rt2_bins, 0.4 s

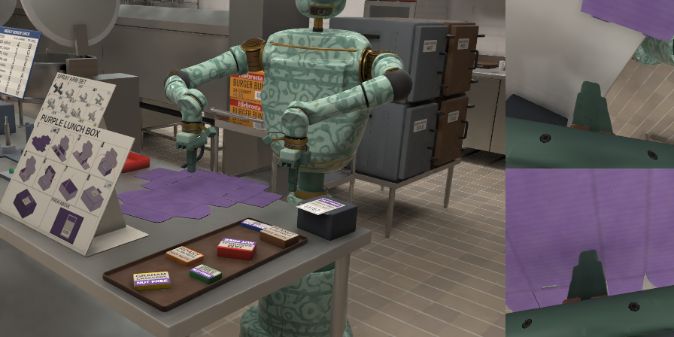R 483 -212 969, 0 0 -100, 100 4 0, 0. L 473 139 972, 0 -1 -100, -100 -3 0, 0. Base. Camera 1964 819 1498, -84 -46 -28, -49 87 4

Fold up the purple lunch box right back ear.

0 128 128 128 128 128 128 255 128 128 128 128 128 128 254 153 91 94
